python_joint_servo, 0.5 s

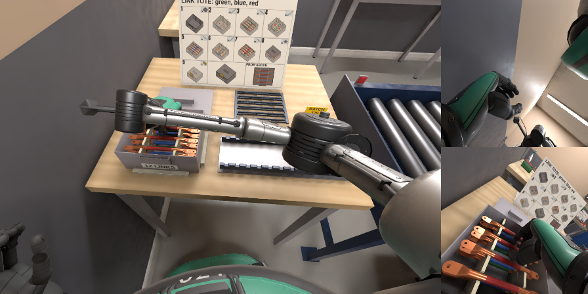R joints 65 5 -76 91 14 -100 88, 507 76 72, 13 -2 -99, 95 -28 13, 4, tips 15 33 124, 16 61 125, 7 42 68, -10 41 61, -21 38 55. L joints -56 17 -3 124 24 82 65, 205 245 193, 65 -45 61, -16 -87 -46, 21, tips 15 -29 124, 21 -64 126, 4 -65 125, -12 -65 122, -28 -67 110. Torso joints 280. Base. Head -10 49. Camera 114 -13 481, 58 -11 -81, -17 -99 1
right.servo_j([1.127, 0.094, -1.333, 1.585, 0.248, -1.745, 1.535])
right.gripper.move(0.004)
right.move_thumb(0.015, 0.033, 0.124)
right.move_index(0.016, 0.061, 0.125)
right.move_middle(0.007, 0.042, 0.068)
right.move_ring(-0.010, 0.041, 0.061)
right.move_little(-0.021, 0.038, 0.055)
left.servo_j([-0.983, 0.296, -0.051, 2.170, 0.421, 1.438, 1.132])
left.gripper.move(0.021)
left.move_thumb(0.015, -0.029, 0.124)
left.move_index(0.021, -0.064, 0.126)
left.move_middle(0.004, -0.065, 0.125)
left.move_ring(-0.012, -0.065, 0.122)
left.move_little(-0.028, -0.067, 0.110)
torso.move(0.280)
base.move(0.000, 0.000, 0.000)
head.move(-0.168, 0.850)

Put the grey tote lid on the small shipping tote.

right.servo_j([1.223, 0.107, -1.234, 1.597, 0.343, -1.777, 1.454])
right.gripper.move(0.006)
right.move_thumb(0.015, 0.032, 0.124)
right.move_index(0.015, 0.061, 0.125)
right.move_middle(0.007, 0.044, 0.074)
right.move_ring(-0.010, 0.040, 0.064)
right.move_little(-0.020, 0.038, 0.057)
left.servo_j([-0.982, 0.296, -0.052, 2.169, 0.420, 1.438, 1.132])
